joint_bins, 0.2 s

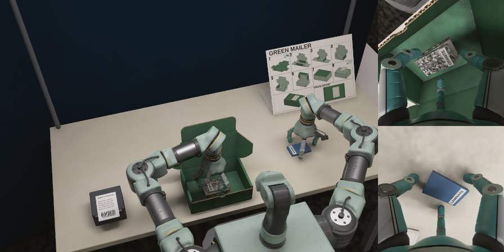R joints 93 48 -105 67 -111 94 80, 579 -419 17, 0 0 -100, 1 100 0, 97, tips 0 -56 146, 49 29 147, -49 29 147. L joints 89 15 -88 95 -128 112 132, 483 11 67, 0 0 -100, 3 100 0, 88, tips 0 51 147, 44 -26 147, -45 -27 147. Torso joints 257. Base. Camera -507 337 1409, 69 -17 -70, -28 -96 -4

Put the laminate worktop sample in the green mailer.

128 128 128 128 128 128 128 175 128 128 128 128 128 128 128 128 128 140 127 132 126 136 136 123 174 128 128 128 128 128 128 128 128 128 128 128 128 128
